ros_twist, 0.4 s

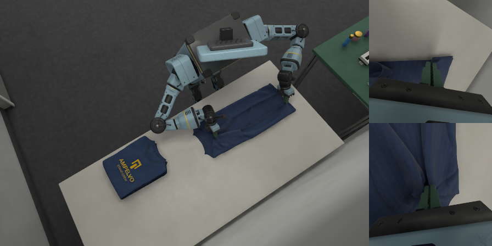R 415 -227 40, 46 0 -89, 89 -6 46, 3. L 465 317 24, 49 -1 -87, 87 -2 49, 3. Base. Camera 797 -596 1623, -33 14 -93, 52 85 -5

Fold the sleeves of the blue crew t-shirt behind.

right_twist: {linear: {x: -0.002, y: 0.002, z: 0.003}, angular: {x: 0.00, y: 0.00, z: 0.00}}
right_gripper: {position: 0.024}
left_twist: {linear: {x: -0.001, y: 0.001, z: 0.004}, angular: {x: 0.00, y: 0.00, z: 0.00}}
left_gripper: {position: 0.024}
cmd_vel: {linear: {x: 0.000, y: 0.000}, angular: {z: 0.000}}
